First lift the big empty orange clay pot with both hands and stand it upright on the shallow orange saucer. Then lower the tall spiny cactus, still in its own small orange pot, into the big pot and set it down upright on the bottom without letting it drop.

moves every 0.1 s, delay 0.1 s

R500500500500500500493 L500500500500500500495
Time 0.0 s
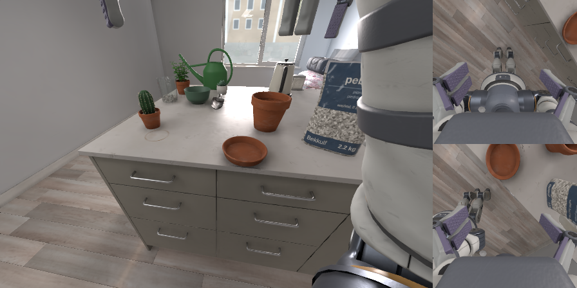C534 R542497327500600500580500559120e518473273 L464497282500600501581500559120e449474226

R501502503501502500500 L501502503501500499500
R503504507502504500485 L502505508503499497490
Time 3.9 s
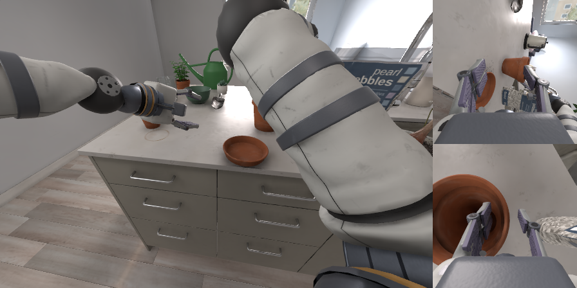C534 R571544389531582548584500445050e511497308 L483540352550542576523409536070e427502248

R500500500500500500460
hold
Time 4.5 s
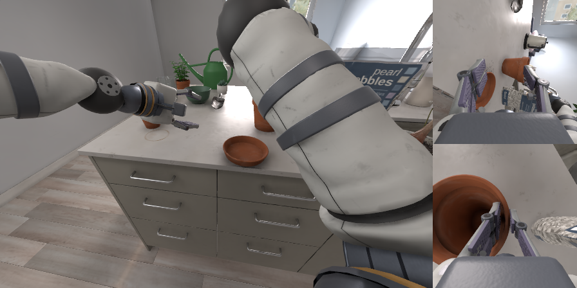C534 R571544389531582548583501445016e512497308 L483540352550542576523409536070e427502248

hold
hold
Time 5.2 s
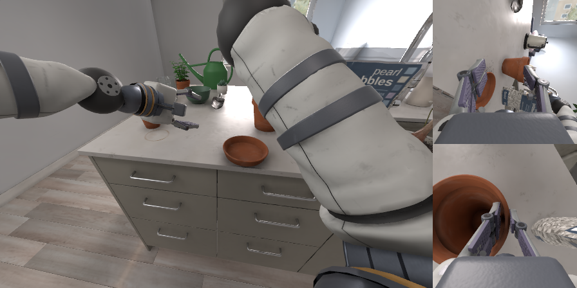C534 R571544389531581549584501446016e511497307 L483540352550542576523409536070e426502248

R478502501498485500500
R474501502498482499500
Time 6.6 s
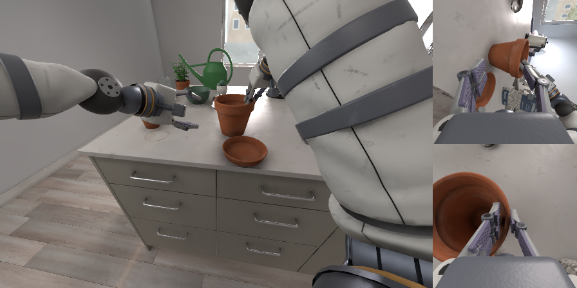C534 R532544391483582555596501528016e514486299 L482540352550542576523409536070e426503249

R465502500500482499500
R465501500500483498500
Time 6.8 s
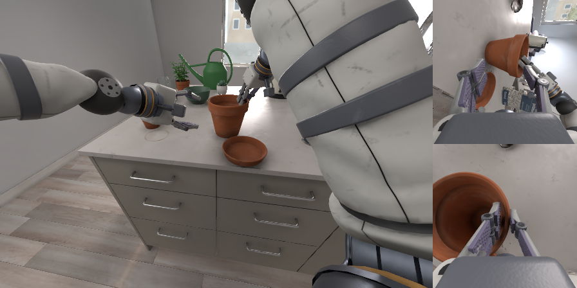C534 R525544391476582552592501540016e515486299 L482540353550542576523409536070e426503249

R469502499501484499500
R475502499501487499500
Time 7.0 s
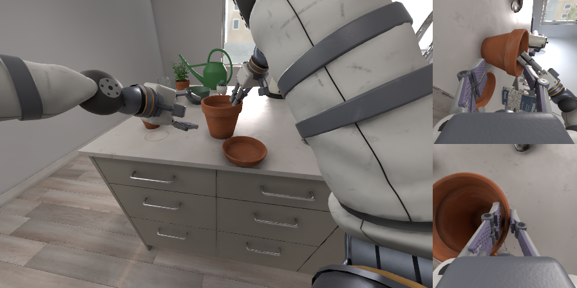C534 R519544391470582549586501551016e515487300 L482541353550542576523409536070e426503249

R483502499501492499500
R491502500501496499500
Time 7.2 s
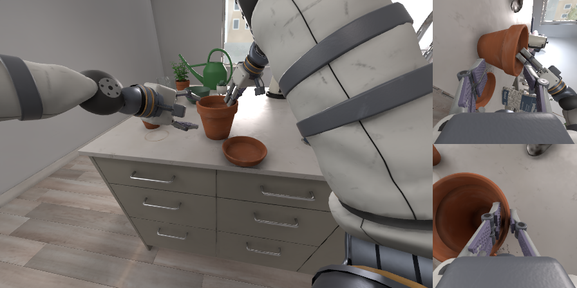C534 R515544391467582547582501557016e515487300 L482541353550542576523409536070e426503249

hold
hold
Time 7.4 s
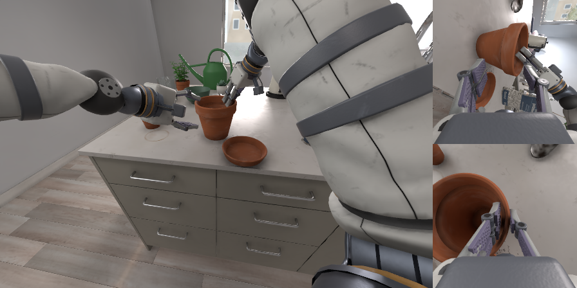C534 R513544391465582546580501559015e515487300 L482541353550542576523409536070e426503249

L501501504
R497502499 L503503507
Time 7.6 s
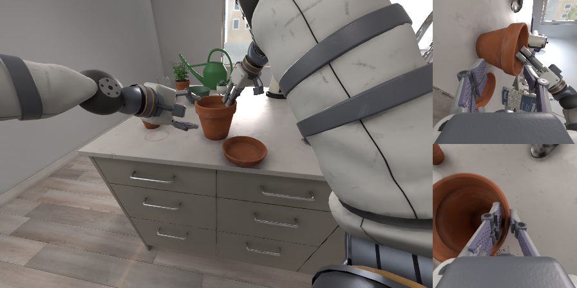C534 R513544391465582546580501559015e515487301 L482540353550542576523409536070e426503249

L507506513501500500500
L510508518501500499500
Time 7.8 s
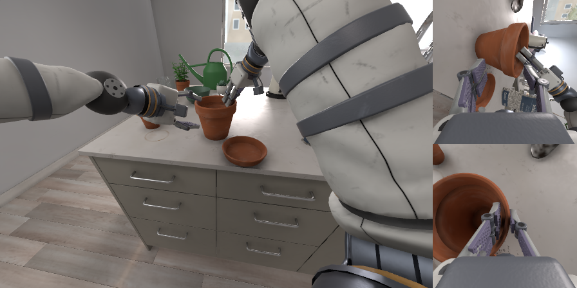C534 R513544391465582546580501559015e515487300 L483541354550543576523410536070e427504250

R498503500 L512510520501500499500
L511509519
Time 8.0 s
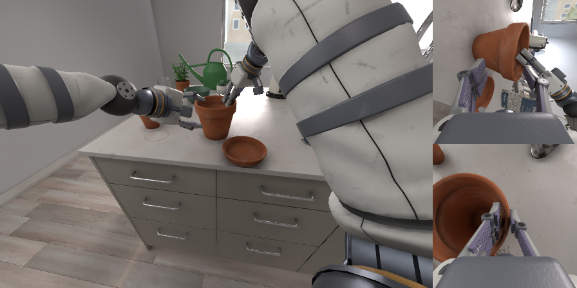C534 R513544391465582546580501559015e515487300 L486543359550542576523409535070e429508253

L508507515
L505504509501500499500
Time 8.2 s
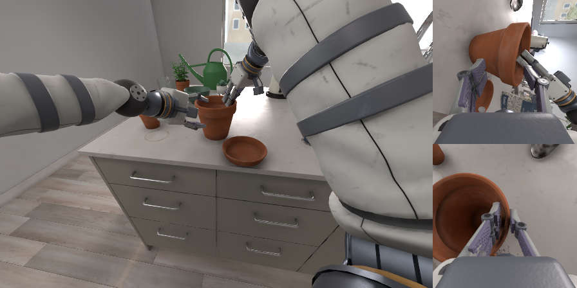C534 R513544391465582546580501559015e515487300 L488545363550541576523409535070e433512257

L502502504
hold
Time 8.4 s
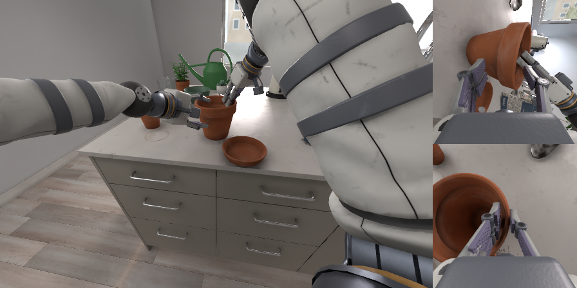C534 R513544391465582546580501559015e515487300 L489546364551541576522409534070e435514258

hold
L499499500500500500460
L499499501500500500460
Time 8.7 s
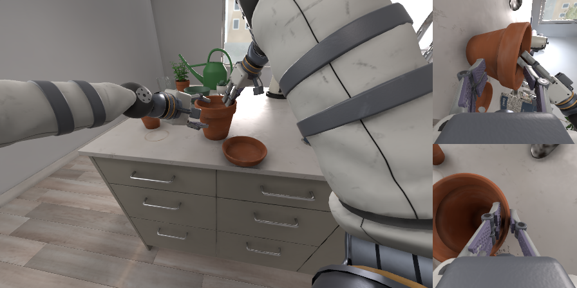C534 R513544391465582546580501559015e515487300 L489546365551540576522409534070e435514259

L499500501500500500460
hold
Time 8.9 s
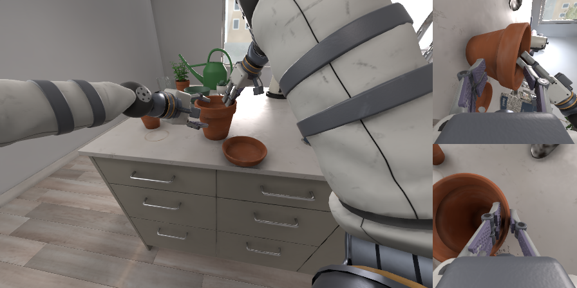C534 R513544391465582546580501559015e515487300 L489546365551540576522409534065e435514259

L500500500500500500460
L500500499500500500466
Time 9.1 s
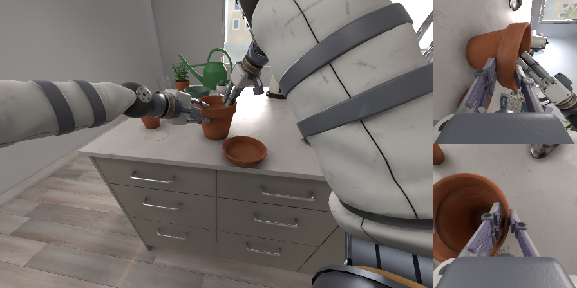C534 R513544391465582546580501559015e515487300 L489546365551540576522408534033e435515259

hold
hold
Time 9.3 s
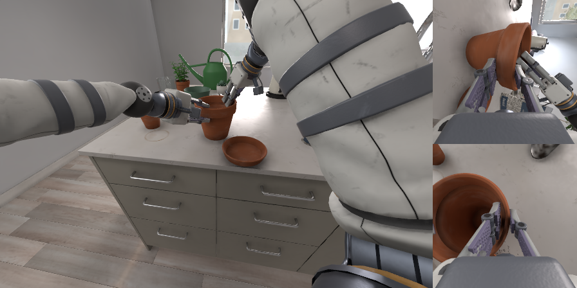C534 R513544391465582546580501559015e515487300 L489546365551541576522409534033e435514259

hold
L500501501
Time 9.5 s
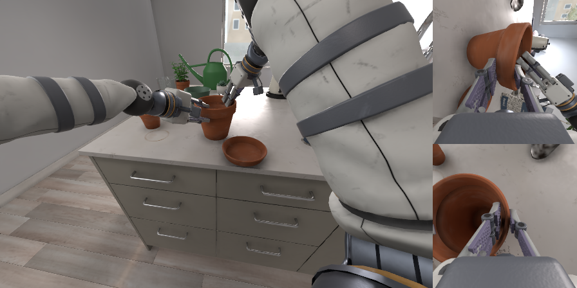C534 R513544391465581547580500559015e515487300 L489546365550542576523409535031e436514259

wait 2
R499500501 L500497501
R499495501499500499500 L500492502501500500500
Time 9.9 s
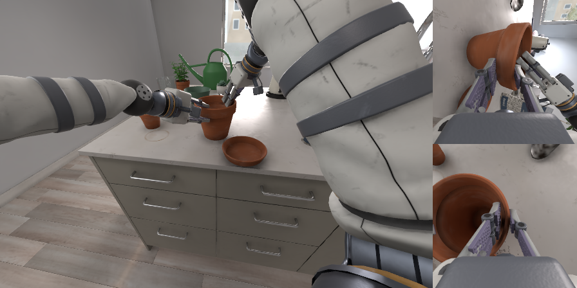C534 R513544391465582546580500559015e515487300 L489546365550542576522409535031e436514259

R500486500499500500500 L501482501
R502476497 L503472498502501501500
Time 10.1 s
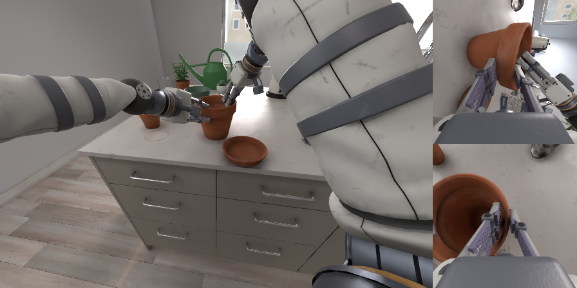C534 R513544391466582545581501559015e516487300 L489545364550543575522410537031e436513258

R507472490e502492492 L508467491
R511475484500499499500e501490486 L512469485502500500500
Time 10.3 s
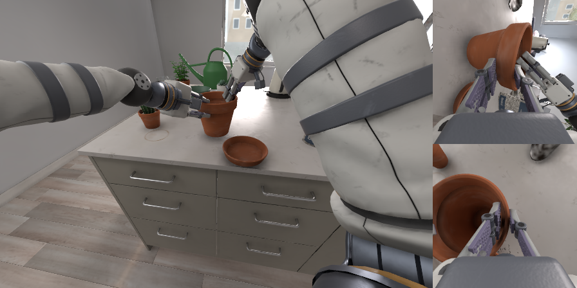C534 R514539391465582545581502559015e517485299 L489540364550543575523410537031e437510257

R516480476e502486481 L517474477
R521486469e502484476 L522480470
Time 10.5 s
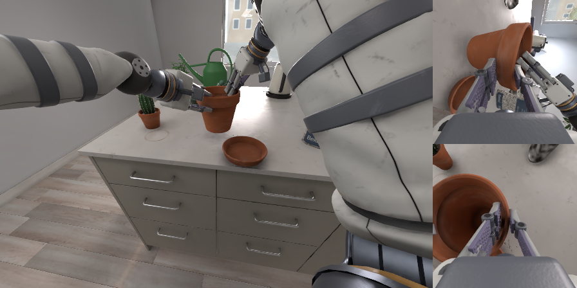C534 R515535389464582545581503559015e518483297 L491536362550544575523410537031e439505255

R524491465501500499500e502484473 L525485466
R524498463e497489475 L525491464
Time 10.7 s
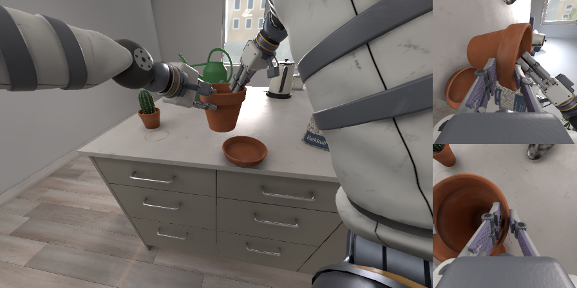C534 R519531384464582544580503559015e519480292 L495532357549544575523410537031e440497251

R524502464e493494479 L525496465
R523504465e491497483 L525498466
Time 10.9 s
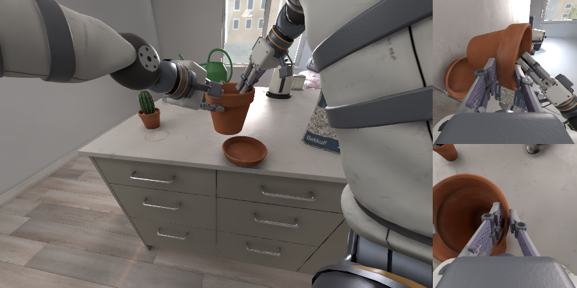C534 R526529374464582545580503559015e519477287 L501530348549543576523410537031e442490246

R521509468e487502490 L522503469
R518511473e486505496 L519505474
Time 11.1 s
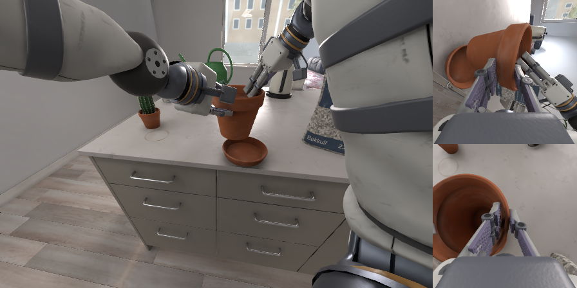C534 R531530367464582545581503559015e517476283 L506531340549543576523410537031e446485241

R512511482e490505499 L513505483
R507508489 L508502490
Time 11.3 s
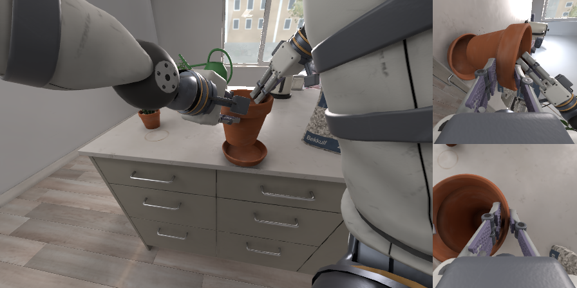C534 R535532361464581545581503559015e515477282 L510533335549543576523410537031e450481238

hold
L502495499
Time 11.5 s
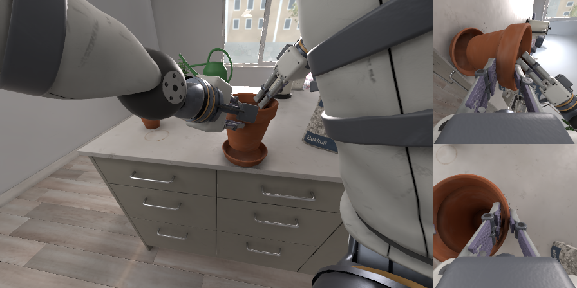C534 R537534358464582545581504559015e514477282 L512535332549544575523410537031e452480236

hold
hold
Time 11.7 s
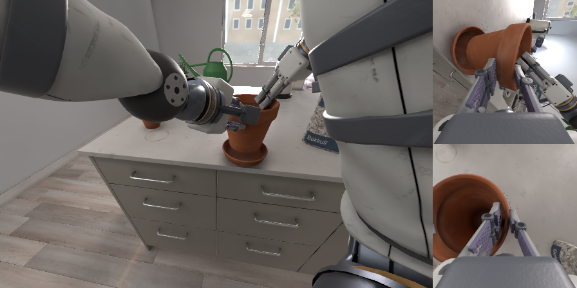C534 R537534358464582545581504559015e514477281 L513535331549544575523410537031e453480236

R499503499 L501498500
R500507499 L501502500
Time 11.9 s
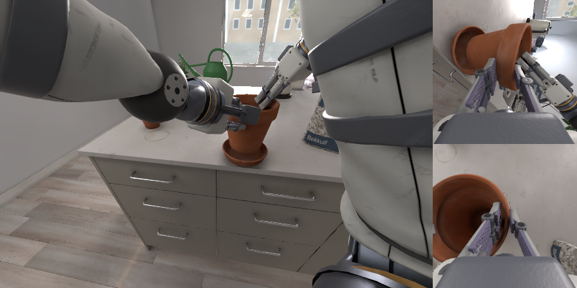C534 R537534358464582545581503559015e514477281 L513535331549544575523410538031e453480236

R500513499 L501508500
R500517500 L501511501502501500500
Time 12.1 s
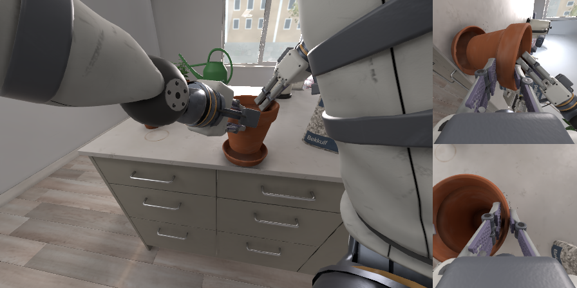C534 R537535358464582545581503559015e514477282 L513536331549544575523410537031e453480237

R499516499 L500511501
R500513499 L501508500e505503505
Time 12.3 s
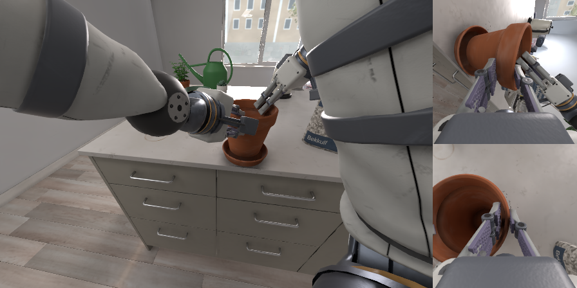C534 R537539358464582545580503559015e514477282 L513540331549544575523410537031e453481238

R500509499e496503503 L501504500
R500505499500500498530 L501502501502500500534
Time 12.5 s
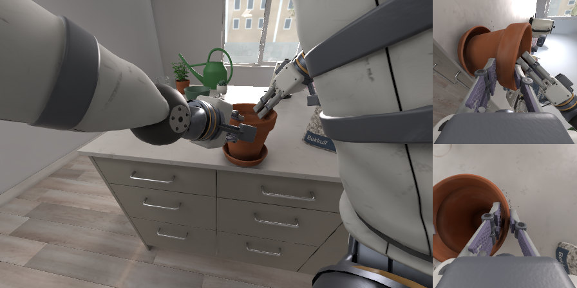C534 R537541358464582545581503559015e514477283 L513542331550544575523410537031e454482239

L500502501
R499504499500499498500 L500502501
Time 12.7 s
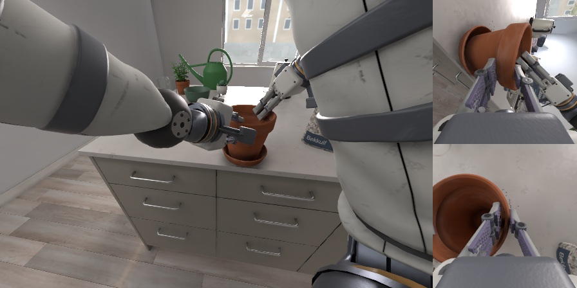C534 R537543359464582545581503559015e514478284 L513543332549544575524410537031e454482240

hold
hold
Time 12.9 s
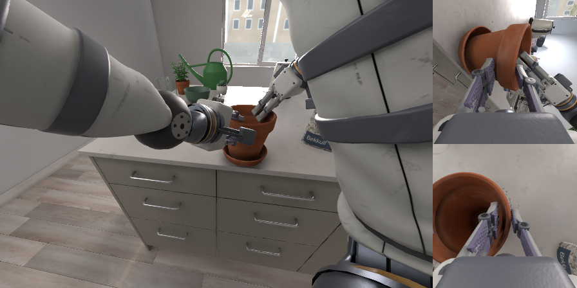C534 R537544358465582544580503559033e514478284 L513544332550543575523410536049e455483240

hold
hold
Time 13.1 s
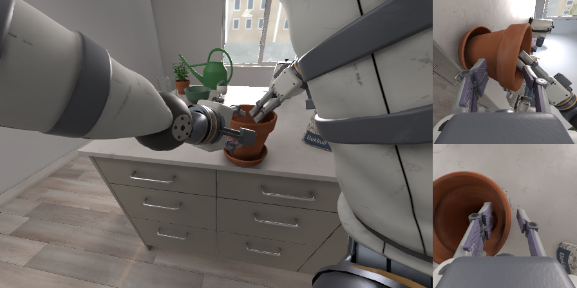C534 R537544358465582545580502560045e513478284 L513544332550543576523410536065e455483240

hold
R500493500 L497497495
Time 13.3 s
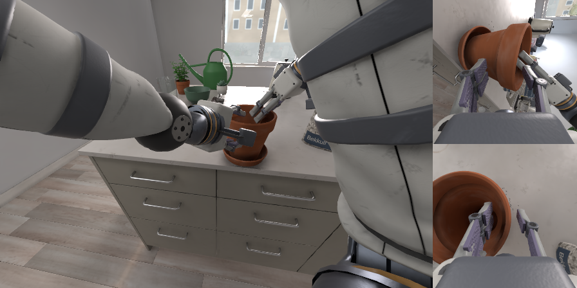C534 R537544358465582545580502560045e513478284 L513544332550543576523409536065e455483240

R499486500500500500503 L493494489
R497477501 L486489481
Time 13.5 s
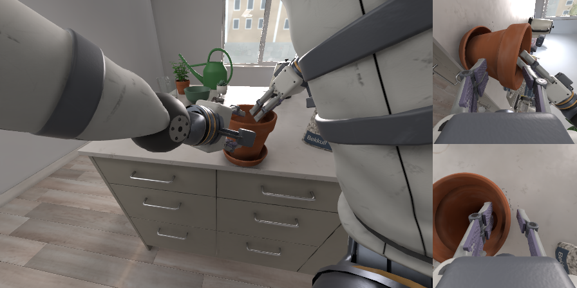C534 R537543358465582545580502560045e513478284 L512544331550543576523410536065e454482239

R493472504501499501506 L480488476
R481475511502496503500e499500498 L472490473
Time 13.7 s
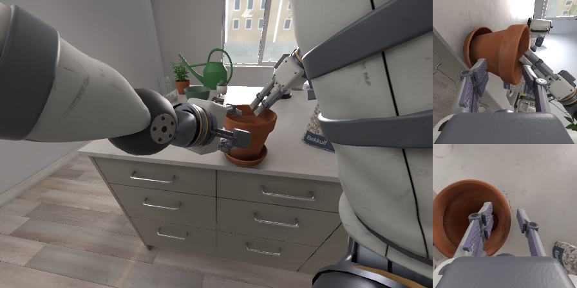C534 R536538358465582545580502560046e513478282 L510542327550542576523409536065e452480236

R469483518503493504504e497503504 L465494473
R459493523504492504500e495506508 L459498475
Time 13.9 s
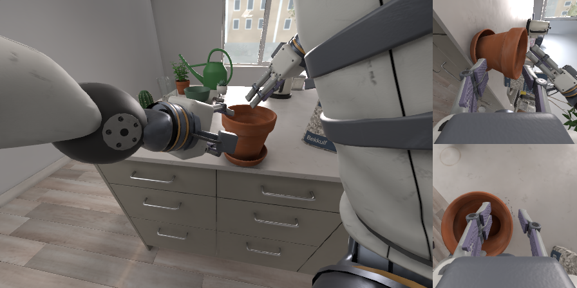C534 R531532361462581544578503563054e513477282 L502539320550542576523409535065e446477231

R454496525505492505505e495506508 L457499476
R451499525505492506500e493508510 L457501475
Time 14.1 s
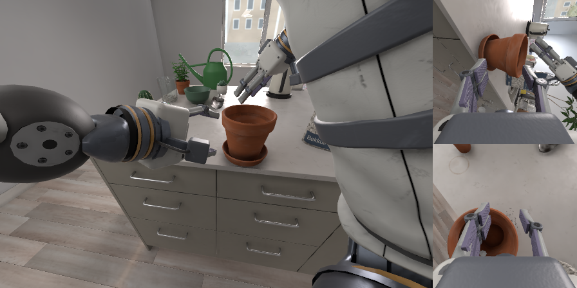C534 R525530365458579544575503566055e512478283 L496538316550542576523409535065e438476225

R451498524505493507504e493508509 L456500475
R451500522505494507500e492509509 L456500476
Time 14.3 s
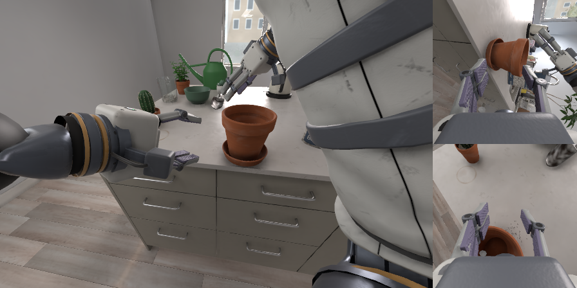C534 R512530372451575544570504571063e511480286 L485538309550542576523409535065e429477219

R449501521504495507505 L459501477
R448500519505496507500 L468501482
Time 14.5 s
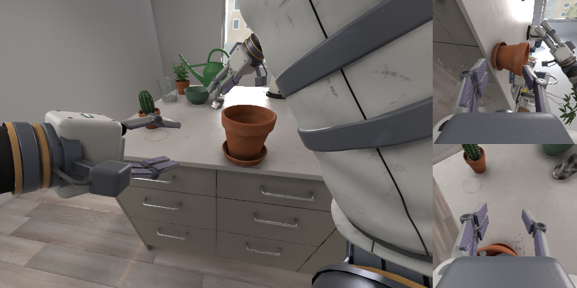C534 R501530376446572544567505574067e509483288 L475538304550542576523409535065e419479212

R448502518505498507504 L478501488
R449503516505499507500e485514504 L489501495
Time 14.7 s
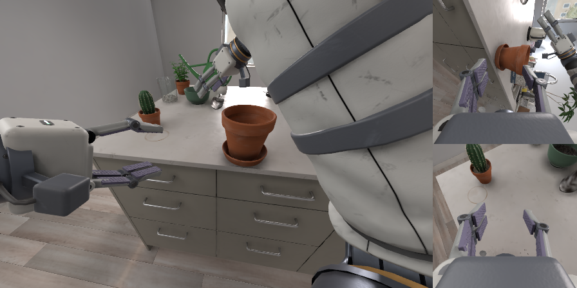C534 R490530380442568544564506576072e507485290 L469539301550542576523409535065e412483206

R448503515505500507505e485514503 L496501499
R448504513505501507500e492508502
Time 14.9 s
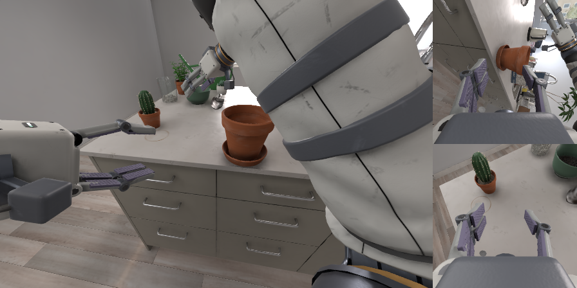C534 R482531383439565545564506577073e505487291 L468538300550542576523409535065e409485204

R448502511505502507504e499502503 L500499500
R449504509505503506500e501501503
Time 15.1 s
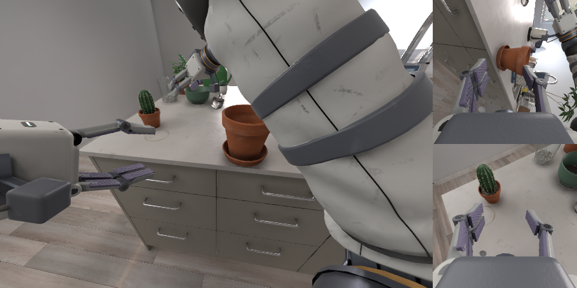C534 R468532386436560548564507577081e503489291 L468538300550542576523409536065e409485203

R449503507505504506500e501501503
R450506505505506506500e499503503
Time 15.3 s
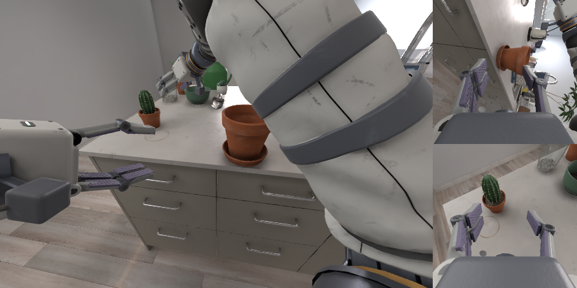C534 R457532388435556551565507575082e503490292 L468538300550542576523409536065e409485203

R453504504505506506503e496506503
R464503502504505505500e498505504
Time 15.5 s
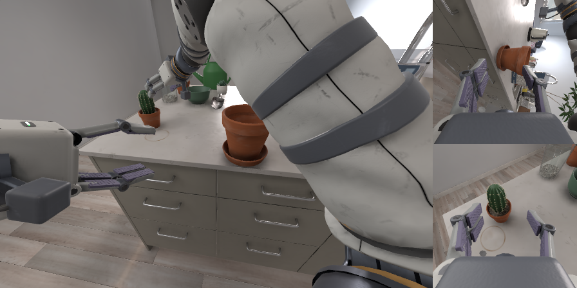C534 R447533389435551556568507573085e502491293 L468538300550542576523409536065e409485203

R476503501503503504500e499504504
R489500501502502502500e500501502
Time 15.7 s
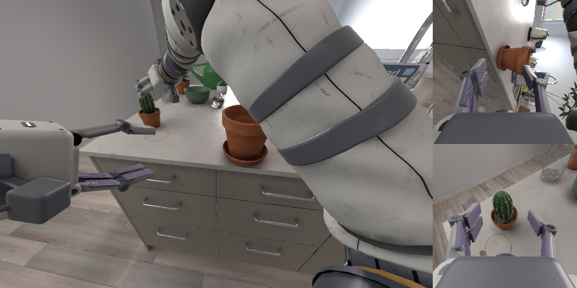C534 R440534389435548559570508571085e502492294 L468538300550542576523409536065e409485203

hold
R499498500
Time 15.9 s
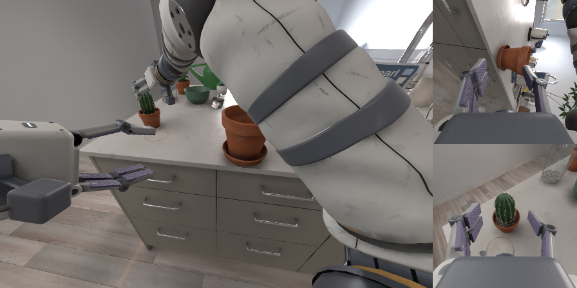C534 R438534390436547561571507570085e501493294 L467538300550542576523409536065e409485204

hold
hold
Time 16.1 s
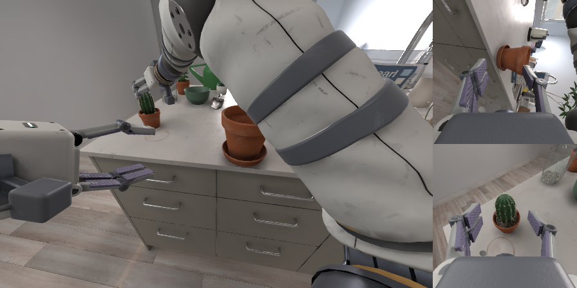C534 R438535390436547561571508570085e501493294 L467539300550542576523409536065e409485204

hold
R501499500
hold
